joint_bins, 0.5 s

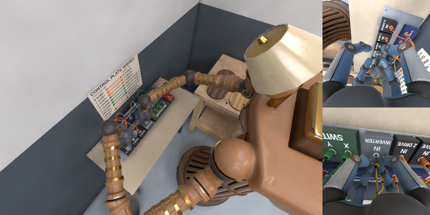R joints 18 63 -81 97 56 -98 26, 667 61 96, 14 1 -99, 69 72 10, 9, tips 0 -15 178, 14 0 178, 0 14 178, -15 0 178. L joints 67 82 -77 117 95 -95 -77, 598 308 299, 3 -21 -98, 60 79 -15, 43, tips 0 32 179, 32 0 179, 0 -31 179, -32 0 179. Torso joints 392. Base. Camera 230 510 1221, 28 -46 -84, -86 -50 -1

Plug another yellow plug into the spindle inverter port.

128 125 126 125 125 131 126 0 128 128 128 128 128 128 128 128 128 128 128 128 128 128 128 128 128 128 128 56 128 128 128 128 128 128 128 128 128 128 128 128 128 128 128 128
